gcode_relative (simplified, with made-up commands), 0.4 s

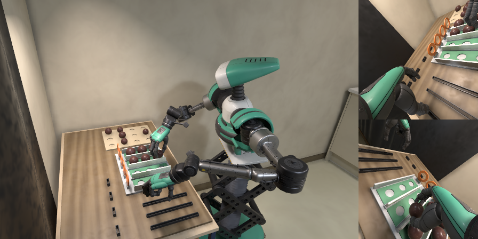R 446 59 957, 7 5 -100, 75 66 8, 37, tips 15 20 124, 24 72 125, 6 73 125, -10 43 56, -22 42 51. L 465 379 978, 9 -3 -100, -94 34 -10, 71, tips 14 -4 125, 24 -90 126, 7 -89 125, -10 -40 66, -21 -39 59. Base. Camera 501 1096 1681, -13 -88 -45, -99 12 4

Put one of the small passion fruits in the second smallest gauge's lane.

T1 G91 G1 X-9.7 Y18.9 Z-41.5 A0.0 B0.0 C0.0 S22.9
T1 M100 (thumb) -0.5 -1.4 0.3
T2 G91 G1 X0.0 Y0.0 Z0.0 A0.0 B0.0 C0.0 S70.9
